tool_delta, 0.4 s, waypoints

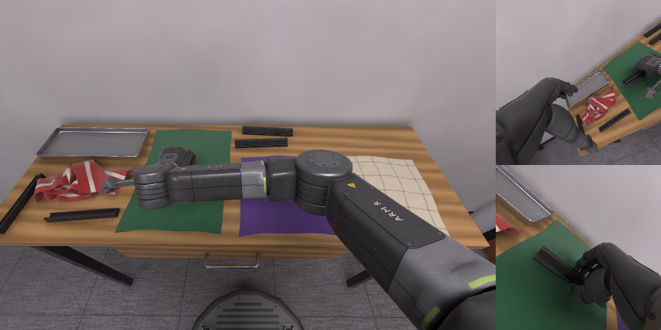R -196 510 369, -1 97 25, -10 -25 96, 19, tips 15 28 124, 21 63 125, 4 62 125, -13 61 121, -28 60 109. L -424 198 216, 0 100 0, 0 0 -100, 96, tips 15 12 123, 21 -106 124, 4 -106 125, -13 -107 122, -28 -104 102. Base. Head 0 50. Camera 1378, 0 79 61, 100 0 0

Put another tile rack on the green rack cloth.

R503498503500500500485t500515496i499491498m500495498r500499500l501500500 L500500500 B500500500
